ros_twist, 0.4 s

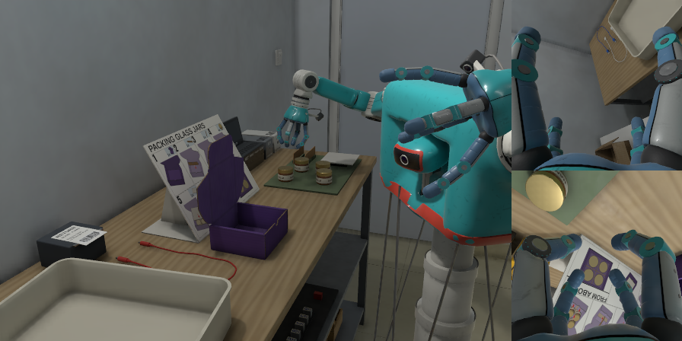R 284 -540 170, 26 5 -96, 52 83 19, 45, tips 0 -29 123, 29 0 123, 0 29 123, -29 0 123. L 366 432 447, 89 -27 -37, -39 -86 -32, 126, tips 0 73 123, 73 0 123, 0 -73 123, -73 0 123. Base. Camera 628 925 584, -14 -94 -32, -99 16 -3

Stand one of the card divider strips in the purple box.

right_twist: {linear: {x: -0.122, y: -0.219, z: -0.046}, angular: {x: -0.47, y: 0.31, z: 0.61}}
right_gripper: {position: 0.046}
right_thumb: {thumb_x: 0.000, thumb_y: 0.000, thumb_z: 0.000}
right_index: {index_x: 0.000, index_y: 0.000, index_z: 0.000}
right_middle: {middle_x: 0.000, middle_y: 0.000, middle_z: 0.000}
right_ring: {ring_x: 0.000, ring_y: 0.000, ring_z: 0.000}
left_twist: {linear: {x: 0.000, y: 0.000, z: 0.000}, angular: {x: 0.00, y: 0.00, z: 0.00}}
left_gripper: {position: 0.126}
left_thumb: {thumb_x: 0.000, thumb_y: 0.000, thumb_z: 0.000}
left_index: {index_x: 0.000, index_y: 0.000, index_z: 0.000}
left_middle: {middle_x: 0.000, middle_y: 0.000, middle_z: 0.000}
left_ring: {ring_x: 0.000, ring_y: 0.000, ring_z: 0.000}
cmd_vel: {linear: {x: 0.000, y: 0.000}, angular: {z: 0.000}}
